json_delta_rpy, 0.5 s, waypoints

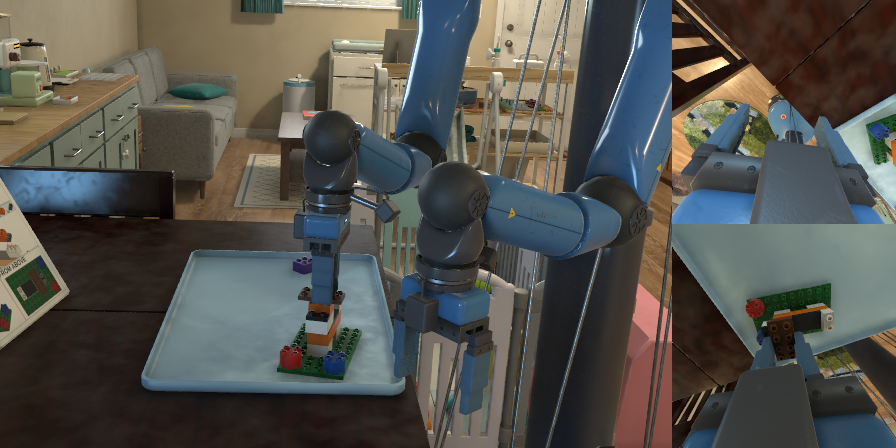R 480 -57 111, 0 0 -100, -78 -63 0, 31. L 535 218 100, 0 0 -100, 0 -100 0, 94. Base. Camera 1182 784 547, -62 -73 -29, -77 64 4

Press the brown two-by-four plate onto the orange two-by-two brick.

{"right": {"position": {"x": 0.2, "y": 0.1, "z": -10.1}, "rotation": {"roll": 0.1, "pitch": 0.1, "yaw": -0.2}, "grip": 0.20}, "left": {"position": {"x": 0.6, "y": -0.2, "z": -0.3}, "rotation": {"roll": 0.0, "pitch": 0.1, "yaw": 0.0}}, "base": {"forward": 0.0, "left": -0.1, "turn_left": 0.0}}
